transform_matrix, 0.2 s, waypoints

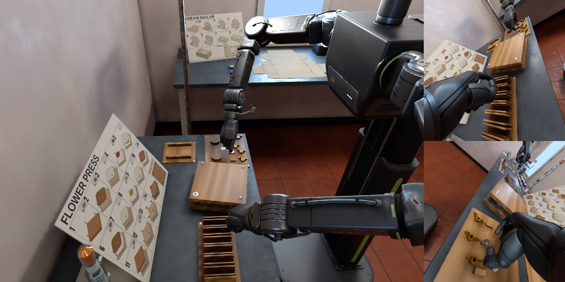R 422 -134 34, 0 0 -100, 29 96 0, 18, tips 14 18 90, 14 60 92, 5 37 63, -8 34 55, -18 33 50. L 454 309 123, 0 0 -100, -54 84 0, 0, tips 28 -66 79, 24 -93 101, 4 -33 54, -8 -32 50, -18 -31 46. Base. Camera 564 719 736, -6 -79 -61, -100 7 0
right matrix: -0.958 0.288 -0.003 0.422 0.288 0.958 -0.003 -0.134 0.001 -0.004 -1.000 0.034; gripper: 0.018; thumb: 0.014 0.018 0.090; index: 0.014 0.060 0.092; middle: 0.005 0.037 0.063; ring: -0.008 0.034 0.055; little: -0.018 0.033 0.050
left matrix: -0.840 -0.543 0.000 0.454 -0.543 0.840 0.003 0.309 -0.002 0.003 -1.000 0.123; gripper: 0.000; thumb: 0.028 -0.066 0.079; index: 0.024 -0.093 0.101; middle: 0.004 -0.033 0.054; ring: -0.008 -0.032 0.050; little: -0.018 -0.031 0.046
base: 0.000 0.000 0.000

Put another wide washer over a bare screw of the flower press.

right matrix: -0.957 0.289 -0.002 0.422 0.289 0.957 -0.003 -0.133 0.001 -0.003 -1.000 0.013; gripper: 0.012; thumb: 0.015 0.023 0.090; index: 0.015 0.055 0.092; middle: 0.005 0.037 0.062; ring: -0.008 0.034 0.056; little: -0.018 0.033 0.049
left middle: 0.005 -0.033 0.054; ring: -0.008 -0.031 0.050; little: -0.018 -0.031 0.047
